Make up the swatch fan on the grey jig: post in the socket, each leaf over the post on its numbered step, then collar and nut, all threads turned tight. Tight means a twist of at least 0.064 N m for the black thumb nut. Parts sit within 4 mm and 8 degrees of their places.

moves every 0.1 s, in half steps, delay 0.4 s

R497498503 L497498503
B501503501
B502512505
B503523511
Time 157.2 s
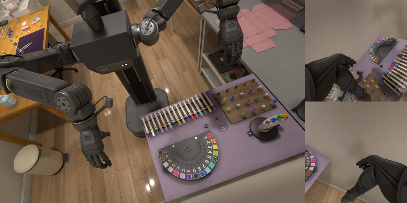C559 R437621279500600500512500401081t513490603i518589604m503590605r489590602l476588586e363573333 L541615359500600500488500599080t513510603i518411604m503410605r489410602l476412586e524586453

B505534516
B507544520
B508551523
B508555525
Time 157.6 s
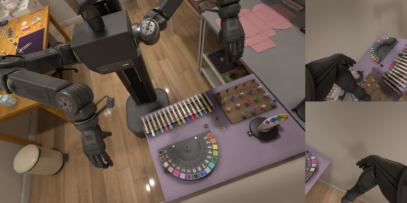C559 R440621279501600500513500401081t513490603i518589604m503590605r489590602l476588586e366573332 L544614360500600500487500599080t513510603i518411604m503410605r489410602l476412586e526586454

B508557526
B508556526
B507553524
B507547522
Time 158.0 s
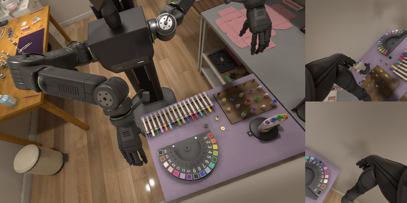C559 R474621281500600500520500402081t513490603i518589604m503590605r489590602l476588586e397573329 L572615369500600500480500598080t513510603i518411604m503410605r489410602l476412586e547586462

B506539518
B504529514
B503518508
R491498501 B501507503
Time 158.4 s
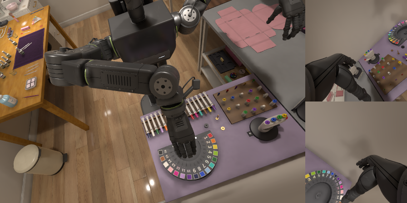C559 R507621286500600500527500404081t513490603i518589604m503590605r489590602l476588586e426573327 L599615381500600500473500596080t513510603i518411604m503410605r489410602l476412586e567586472

L493496500
hold
hold
hold
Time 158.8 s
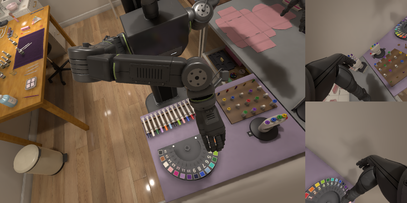C559 R520621288500600500530500405081t513490603i518589604m503590605r489590602l476588586e437573327 L608615386500600500470500595080t513510603i518411604m503410605r489410602l476412586e574586476

hold
hold
hold
hold
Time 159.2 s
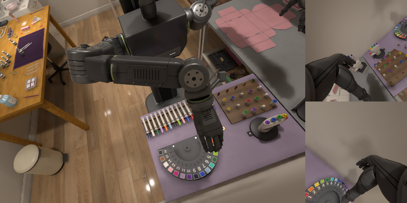C559 R519621288500600500530500405081t513490603i518589604m503590605r489590602l476588586e437573328 L607615385500600500470500595080t513510603i518411604m503410605r489410602l476412586e574586475

hold
hold
hold
hold
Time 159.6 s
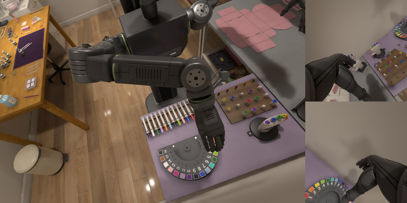C559 R519621288500600500530500405081t513490603i518589604m503590605r489590602l476588586e437573327 L607615386500600500470500595080t513510603i518411604m503410605r489410602l476412586e574586475

E490500
E466500
E432499
E400499
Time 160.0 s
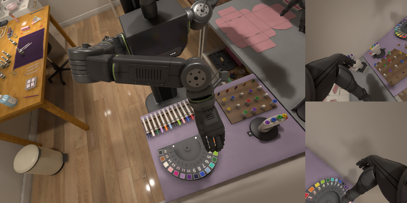C559 R519621288500600500530500405081t513490603i518589604m503590605r489590602l476588586e437573328 L608615385500600500470500595080t513510603i518411604m503410605r489410602l476412586e574586475

E380499
E377499
E392499
E423500
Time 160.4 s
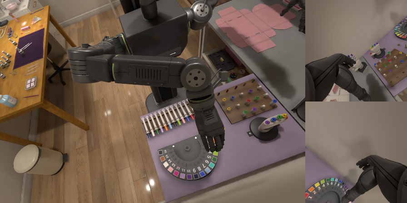C559 R519621288500600500530500405081t513490603i518589604m503590605r489590602l476588586e437573328 L608615386500600500470500595080t513510603i518411604m503410605r489410602l476412586e574586475

hold
hold
hold
hold
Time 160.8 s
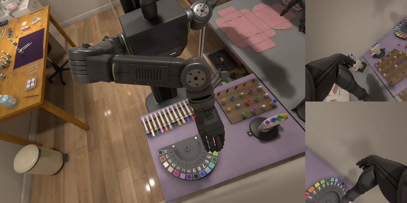C559 R519621288500600500530500405081t513490603i518589604m503590605r489590602l476588586e437573328 L608615385500600500470500595080t513510603i518411604m503410605r489410602l476412586e574586475

hold
hold
hold
R498494501 L498494501
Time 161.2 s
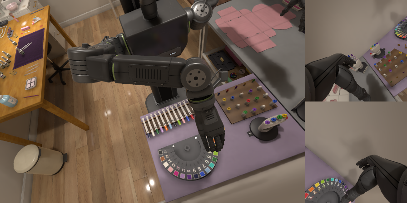C559 R519621288500600500530500405081t513490603i518589604m503590605r489590602l476588586e437573328 L608615386500600500470500595080t513510603i518411604m503410605r489410602l476412586e574586475

R498480501e502482500 L498480501e500482498
R498464501e502466500 L498464501e500466498
R498454501e500454498 L498454501e500454500
R495460503e500460498 L495460503e502458500
R496476501 L496474501e502474500
R498490501
hold
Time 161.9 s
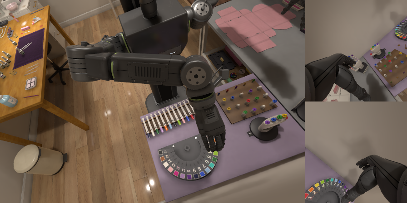C559 R519618288500600500530500405081t513490603i518589604m503590605r489590602l476588586e437570328 L608612385500600500470500595080t513510603i518411604m503410605r489410602l476412586e574584475

hold
hold
L497498503
hold
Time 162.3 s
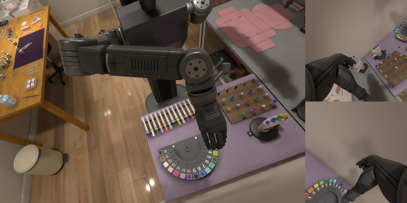C559 R519613288500600500530500405081t513490603i518589604m503590605r489590602l476588586e437565327 L607607385500600500470500595080t513510603i518411604m503410605r489410602l476412586e574578475

Li499500500m500504500r500501500
Li498500500m500524497r500515501l500505502
Li496500500m501545480r500540492l503528506
Li496500500m501544466r502552467l506550491
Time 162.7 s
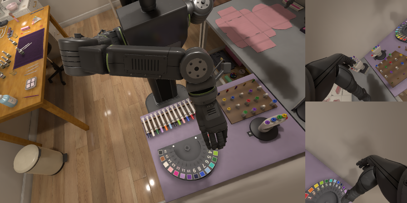C559 R519613288500600500530500405081t513490603i518589604m503590605r489590602l476588586e437565327 L608607385500600500470500595080t513510603i518411604m503410605r489410602l476412586e574578475

Lm501526463r502537454l506547467
Ll502526462
Ll501504474
Lm500501497l501499492
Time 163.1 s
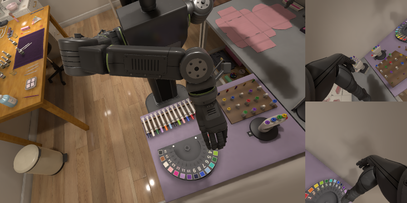C559 R519613288500600500530500405081t513490603i518589604m503590605r489590602l476588586e437565327 L608607386500600500470500595065t513510603i514411604m504454586r490452592l480442590e574578475

Lr500500498
L497504497500502500500l500500498
L493522486499506504500e521518491
L488550466500514506500e544540480
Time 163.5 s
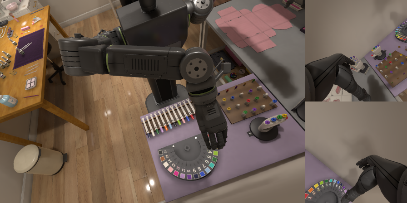C559 R519613288500600500530500405081t513490603i518589604m503590605r489590602l476588586e437565327 L608607386500600500470500595060t513511603i513412604m505463563r491466556l482468552e574578475

L478578443499524510500e567562464
L461600418501534511500e585578443
L436612395499542510500e593588419
L406614377498552508500e595598394
L375608369497558503500e589596372
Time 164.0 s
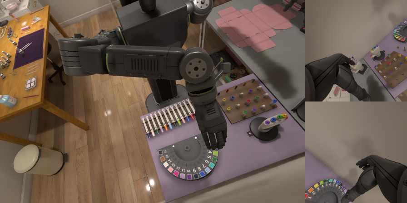C559 R519613288500600500530500405081t513490603i518589604m503590605r489590602l476588586e437565327 L607611383498600500473500596060t513511603i513412604m505464563r491466555l482468550e577581474

L353594373497564497500e576584356
L341576387496564493500
L344558408494560490500
L359542431492552490500e523536372
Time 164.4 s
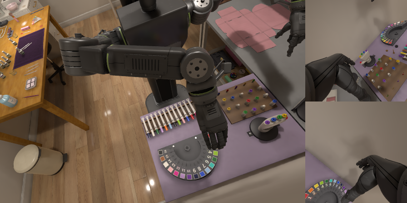C559 R519613288500600500530500405081t513490603i518589604m503590605r489590602l476588586e437565327 L595633363491600502502498600060t513511603i513412604m505464563r491466555l482468550e597600456

L388528455492542492500e511518400
L424516474493528494500
L459508490497514497500
hold
